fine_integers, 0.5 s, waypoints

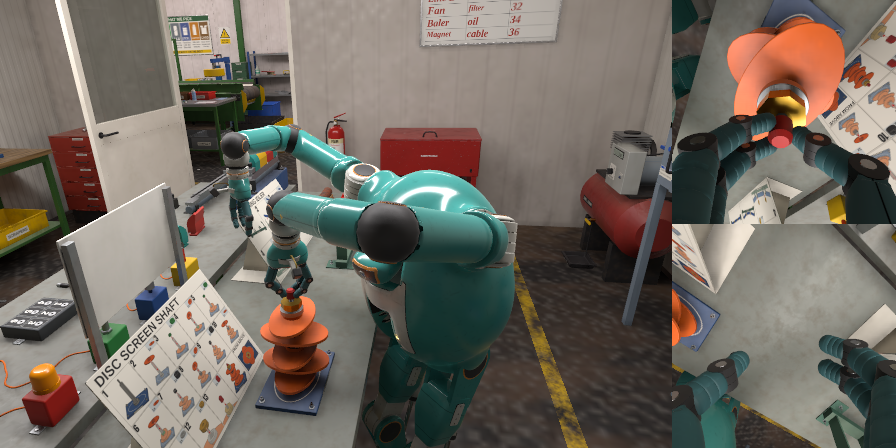R 361 -356 1097, 1 0 -100, 1 -100 0, 59, tips 0 -39 146, 12 37 147, -12 37 146. L 360 -42 1045, -6 -24 -97, 98 -18 -2, 10, tips 0 14 145, 12 -15 146, -12 -13 146. Base. Camera 678 806 1580, -43 -82 -38, -88 48 -4
36087,-35639,109713,31412,233,132,5886,0,-3862,14560,1151,3745,14664,-1152,3723,14648,35980,-4158,104454,22921,19060,-3006,1032,0,1364,14470,1152,-1487,14553,-1152,-1268,14626,0,0,0

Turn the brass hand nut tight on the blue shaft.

36131,-35659,109660,31414,233,115,5934,0,-3935,14559,1151,3705,14668,-1152,3756,14651,35936,-4130,103869,22946,19091,-3015,0,0,-691,13447,1152,107,13902,-1152,351,13915,5,5,-1
